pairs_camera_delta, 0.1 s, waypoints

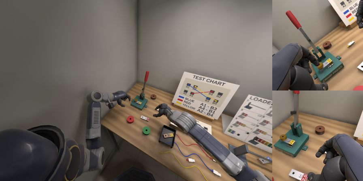R 134 148 625, -56 43 71, 38 -63 68, 23, tips 15 20 124, 15 74 126, 6 43 74, -10 41 66, -22 39 59. L -70 90 665, 34 61 71, -67 69 -27, 26, tips 15 -18 124, 15 -76 126, 6 -43 74, -10 -40 66, -22 -39 60. Base. Camera 665, 0 -73 -68

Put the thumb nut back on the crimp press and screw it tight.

R: position x=+0 y=+0 z=+1 grip=-1 thumb thumb_x=+0 thumb_y=+0 thumb_z=+0 index index_x=+0 index_y=+0 index_z=+0 middle middle_x=+0 middle_y=+0 middle_z=+0 ring ring_x=+0 ring_y=+0 ring_z=+0 little little_x=+0 little_y=+0 little_z=-1 | L: position x=-16 y=+10 z=-25 rotation rx=+0.1 ry=-0.1 rz=-5.3 grip=+1 thumb thumb_x=-1 thumb_y=+1 thumb_z=+0 index index_x=-1 index_y=+0 index_z=+0 middle middle_x=+0 middle_y=+0 middle_z=-1 ring ring_x=+0 ring_y=+0 ring_z=+0 little little_x=+0 little_y=+0 little_z=+0 | base forward=+0 left=+0 turn_left=+0.0
